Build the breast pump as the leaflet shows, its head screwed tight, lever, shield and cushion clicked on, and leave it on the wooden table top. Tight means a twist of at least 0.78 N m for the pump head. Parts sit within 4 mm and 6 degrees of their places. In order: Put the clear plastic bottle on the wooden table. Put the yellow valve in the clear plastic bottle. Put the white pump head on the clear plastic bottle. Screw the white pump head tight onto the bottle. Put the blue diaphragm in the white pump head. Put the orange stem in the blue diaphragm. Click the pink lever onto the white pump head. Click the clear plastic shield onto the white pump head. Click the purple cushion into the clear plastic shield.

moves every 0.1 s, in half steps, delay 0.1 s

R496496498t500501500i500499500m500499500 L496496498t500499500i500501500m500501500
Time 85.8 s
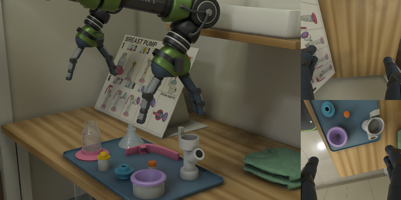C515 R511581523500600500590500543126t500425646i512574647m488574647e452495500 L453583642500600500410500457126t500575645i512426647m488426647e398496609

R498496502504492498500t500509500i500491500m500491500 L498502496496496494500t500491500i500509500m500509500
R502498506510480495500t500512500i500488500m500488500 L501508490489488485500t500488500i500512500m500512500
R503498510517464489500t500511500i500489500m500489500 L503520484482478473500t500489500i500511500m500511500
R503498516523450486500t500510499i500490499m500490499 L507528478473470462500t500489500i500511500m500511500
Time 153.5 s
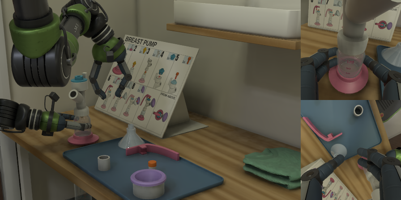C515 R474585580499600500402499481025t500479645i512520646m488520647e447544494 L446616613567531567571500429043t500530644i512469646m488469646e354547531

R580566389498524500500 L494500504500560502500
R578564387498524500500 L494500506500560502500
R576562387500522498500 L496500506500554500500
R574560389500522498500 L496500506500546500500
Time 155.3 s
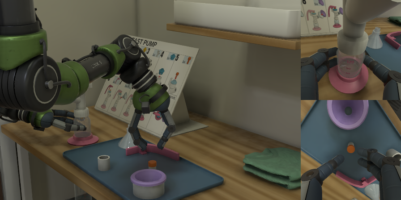C515 R500606543500600500400500508025t500479645i512520646m488520647e444548467 L445617613592531524525500403043t500530644i512469646m488469646e364546553

R500514498
R500528498
R500544498
R500550500
R500548500
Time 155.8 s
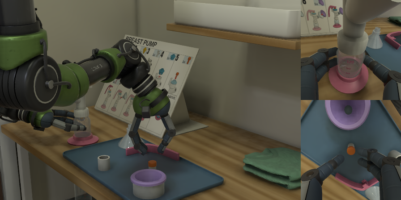C515 R500610543500600500400500508025t500479645i512520646m488520647e444548468 L445617613592531524525500403043t500530644i512469646m488469646e364546553

R498540498500500498500
R498524498
hold
hold
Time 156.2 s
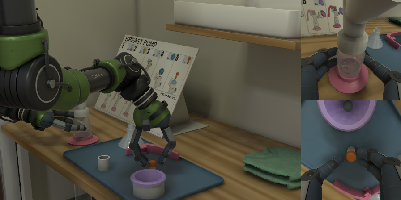C515 R500618543500600500400500508025t500479645i512520646m488520647e445548469 L445617613592531524525500403043t500530644i512469646m488469646e364546553

Rt500504500i500496500m500496500
Rm500495500
Rt500505500i500495500m500495500
Rt500505500i500495500m500495500
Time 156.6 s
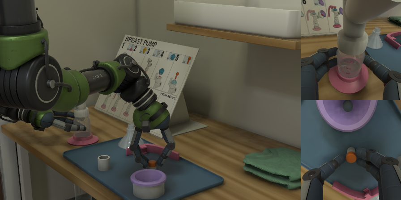C515 R500618543500600500400500508018t500482645i512517646m488517647e445548469 L445617613592531524525500403043t500530644i512469646m488469646e364546553

Rt500505500i500495500m500495500
Rt500499500i500495500m500495500
Rt500502499i500499499m500498499
Rt500506497i500497498m500497498
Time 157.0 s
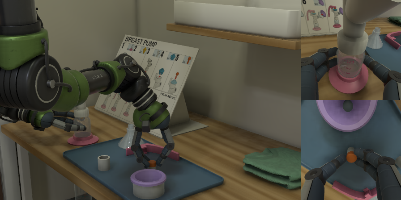C515 R500618543500600500400500508014t500483646i512514647m488514647e445548468 L445617613592531524525500403043t500530644i512469646m488469646e364546553

R500500498t500511496i500496498m500495498
Ri500495498
Rt500508497i500494498m500493497
hold
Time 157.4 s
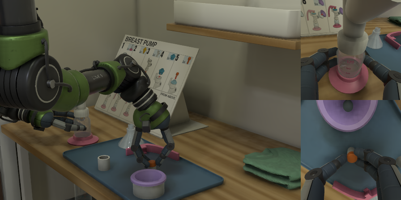C515 R500618543500600500400500508011t500485645i512514646m488514647e445548469 L445617613592531524525500403043t500530644i512469646m488469646e364546553

hold
R498478498
R498456498
R498436500
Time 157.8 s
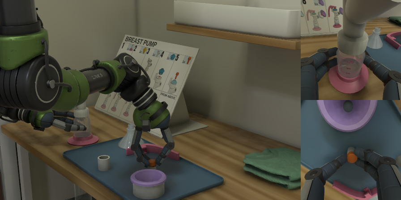C515 R500616543500600500400500508011t500485645i512514646m488514646e445548468 L445617613592531524525500403043t500530644i512469646m488469646e364546553

R496426504500498500500
R482414525500488502500
R465406550500476502500
R442410582500460502500
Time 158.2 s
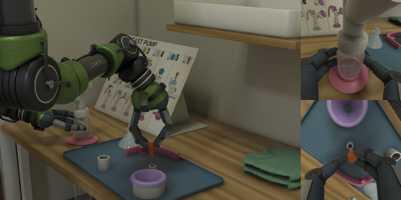C515 R499604546500600500400500505011t500485645i512514646m488514646e444548468 L445617613592531524525500403043t500530644i512469646m488469646e364546553

R427418603500450502500
R418426617500442502500 L498498500
R414430620500440502500
R412430618502440502500
